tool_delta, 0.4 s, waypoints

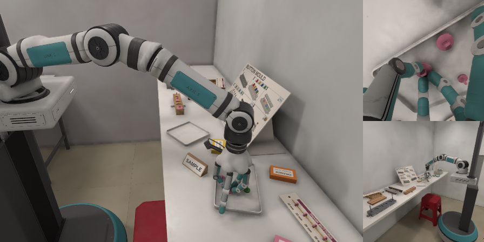R 159 539 551, 0 100 0, 100 0 -9, 14, tips 0 -15 146, 98 -32 140, 9 12 147, -9 12 147, -101 -33 139. Base. Camera 1366, 0 48 88, 100 0 0

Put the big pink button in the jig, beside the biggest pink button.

R505499473500500502486t500504498i499500501m497497498r502497498l500500500 B500500500
